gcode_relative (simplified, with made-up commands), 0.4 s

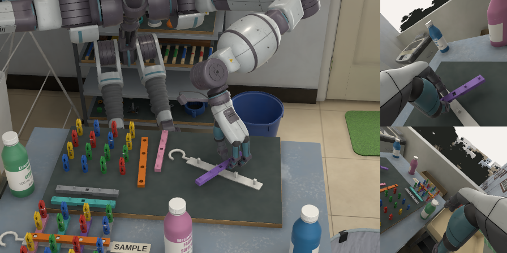R 550 -479 363, 0 0 -100, 100 0 0, 119, tips 21 -14 152, 30 130 154, 6 130 155. L 848 133 72, 0 -1 -100, -89 -45 0, 12, tips 21 -39 154, 29 -72 155, 6 -72 154. Camera 2087 -288 1240, -76 19 -63, 25 97 -1

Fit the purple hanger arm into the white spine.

T2 G91 G1 X-0.7 Y33.1 Z-4.6 A-0.1 B0.3 C16.4 S0.0
